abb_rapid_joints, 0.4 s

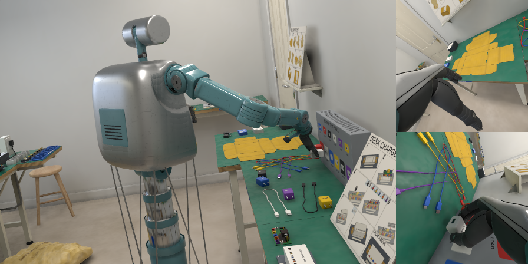R joints 11 64 -21 86 74 -32 -54, 487 -489 881, 32 -33 -89, 71 70 0, 30, tips 17 21 124, 24 67 126, 7 67 125. L joints 14 6 -19 143 -4 -115 18, 375 165 1015, 0 0 -100, -100 0 0, 96, tips 15 12 123, 21 -106 124, 4 -106 125. Torso joints 378. Base. Camera -1151 -1555 1424, 67 72 -20, 70 -69 -15
T_ROB_R: MoveAbsJ [10.9,64.3,-21.0,86.1,74.5,-31.6,-54.4], vmax, fine, tool0;
T_ROB_R: g_MoveTo 30.2;
T_ROB_R: Set_thumb [16.7,21.4,124.3];
T_ROB_R: Set_index [24.3,66.7,125.5];
T_ROB_R: Set_middle [7.2,66.5,125.0];
T_ROB_L: MoveAbsJ [14.1,5.8,-18.7,142.7,-3.9,-115.0,17.6], vmax, fine, tool0;
T_ROB_L: g_MoveTo 96.0;
T_ROB_L: Set_thumb [15.1,12.0,123.1];
T_ROB_L: Set_index [21.2,-105.7,124.2];
T_ROB_L: Set_middle [4.1,-106.2,125.3];
Set_torso [377.5];
Set_base [0.0,0.0,0.0];

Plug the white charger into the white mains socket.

T_ROB_R: MoveAbsJ [11.4,64.1,-21.0,85.0,75.7,-31.8,-56.0], vmax, fine, tool0;
T_ROB_R: g_MoveTo 15.3;
T_ROB_R: Set_thumb [19.5,59.0,109.8];
T_ROB_R: Set_index [21.4,48.2,119.5];
T_ROB_R: Set_middle [5.3,49.2,118.0];
T_ROB_L: MoveAbsJ [14.1,5.8,-18.8,142.7,-4.0,-115.1,17.6], vmax, fine, tool0;
